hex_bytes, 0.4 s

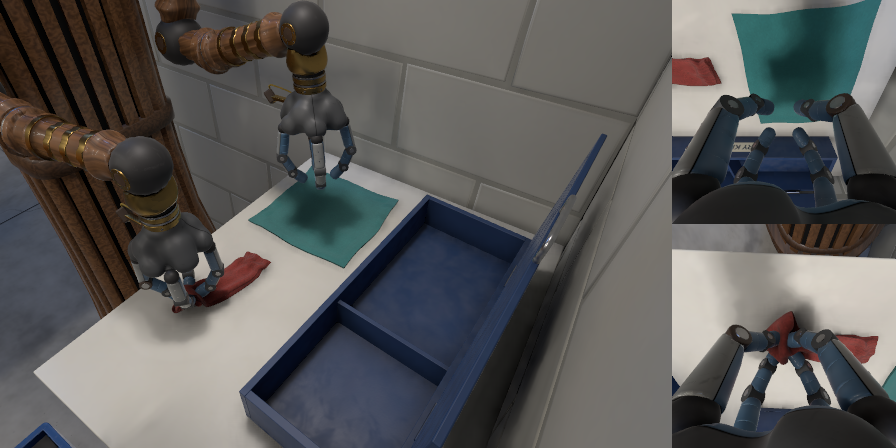R -265 629 487, 1 100 -1, 97 -1 22, 19, tips 0 -18 177, 14 1 178, 1 20 176, -13 1 178. L -29 519 714, 7 100 -6, -13 7 99, 46, tips 0 33 179, 33 0 179, 0 -33 179, -33 0 179. Base. Camera 667, 1 68 73, 100 -1 0

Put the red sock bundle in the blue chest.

6F49154076CD6D3893FAD800800800800800800800800800800800800800800800800800800C40800800800800800800800800800800800800800800800
